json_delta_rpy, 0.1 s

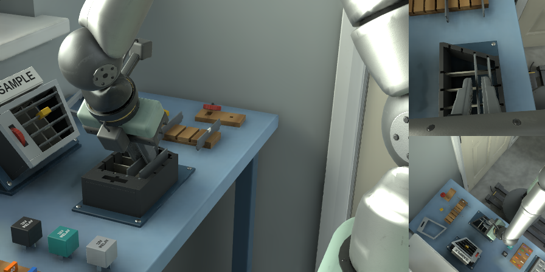R 452 -177 64, 0 -57 -82, -100 1 0, 13. Base. Camera 40 609 487, 34 -85 -41, -93 -38 2

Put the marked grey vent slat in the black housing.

{"arm": {"position": {"x": 0.0, "y": 0.0, "z": 4.5}}}
